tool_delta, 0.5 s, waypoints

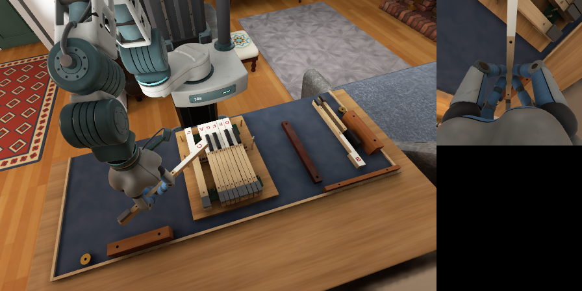R -197 489 197, 0 100 -1, 10 -1 -99, 16, tips 0 -17 156, 19 0 157, 0 17 157, -19 0 157. Base. Camera 621, -5 83 56, 100 6 0

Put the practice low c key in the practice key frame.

R664447499501501436486t500518490i471500482m500472482r528500484 B500500500
